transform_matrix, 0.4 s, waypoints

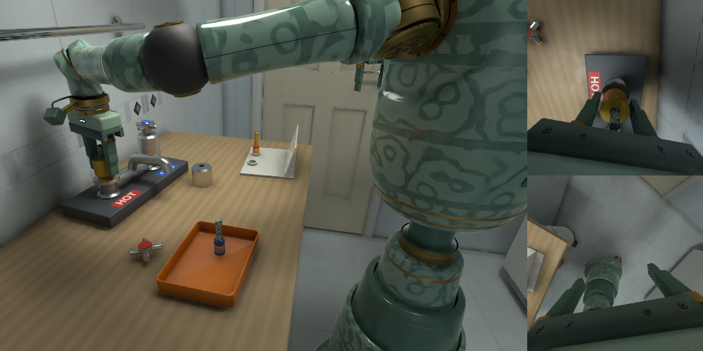R 414 -232 203, 0 0 -100, 0 -100 0, 110. L 439 604 101, -1 0 -100, 92 39 -1, 50. Base. Camera -266 698 409, 72 -53 -45, -58 -81 3
right matrix: 1.000 0.000 -0.002 0.414 0.000 -1.000 0.000 -0.232 -0.002 0.000 -1.000 0.203; gripper: 0.110
left matrix: -0.395 0.919 -0.006 0.439 0.919 0.395 -0.001 0.604 0.001 -0.006 -1.000 0.101; gripper: 0.050
base: 0.000 0.000 0.000

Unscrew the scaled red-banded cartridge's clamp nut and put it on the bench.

right matrix: 1.000 0.000 -0.001 0.414 0.000 -1.000 0.000 -0.232 -0.001 0.000 -1.000 0.203
left matrix: 0.416 0.909 -0.005 0.440 0.909 -0.416 -0.005 0.605 -0.007 -0.003 -1.000 0.102
